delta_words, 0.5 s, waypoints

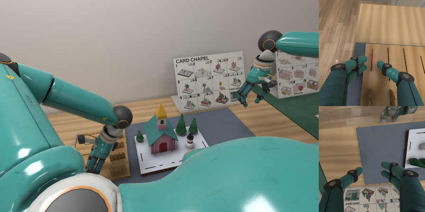R 362 407 598, 0 100 0, -98 0 -20, 42, tips 0 -30 145, 12 29 147, -12 29 147. L -257 522 381, -57 81 -14, -24 0 97, 22, tips 0 20 146, 12 -19 147, -12 -19 147. Base. Camera 1429, -1 58 82, 100 3 0

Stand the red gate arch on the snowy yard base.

R left 1 up 1 tipaway 0 open 1t500500500i500500500m500500500 L down 3 near 1 cw 1 tipright 1 close 11t500494500i500505500m500506500 B499500500
